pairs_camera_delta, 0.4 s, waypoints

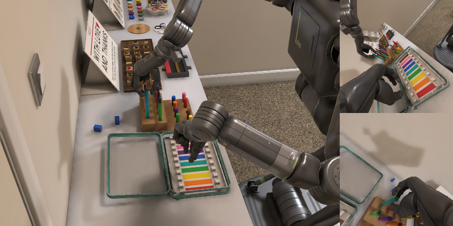R -75 -71 1241, 1 80 61, -99 8 -10, 18, tips 16 31 124, 24 64 125, 6 64 125, -10 41 61, -22 40 55. L 57 112 1037, -16 80 58, 12 60 -79, 20, tips 15 -29 125, 24 -64 125, 6 -64 125, -10 -41 66, -21 -39 60. Base. Camera 851, -1 -80 -61

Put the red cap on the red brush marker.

R: position x=+19 y=-32 z=-9 grip=+1 thumb thumb_x=+0 thumb_y=+0 thumb_z=+0 index index_x=+0 index_y=+0 index_z=+0 middle middle_x=+0 middle_y=-1 middle_z=+0 ring ring_x=+0 ring_y=+0 ring_z=+4 little little_x=+1 little_y=+0 little_z=+2 | L: position x=+0 y=+0 z=+0 grip=-1 thumb thumb_x=+0 thumb_y=+0 thumb_z=+0 index index_x=+0 index_y=+0 index_z=+0 middle middle_x=+0 middle_y=+1 middle_z=+0 ring ring_x=+0 ring_y=+0 ring_z=+0 little little_x=+0 little_y=+0 little_z=+0 | base forward=+0 left=+0 turn_left=+0.0
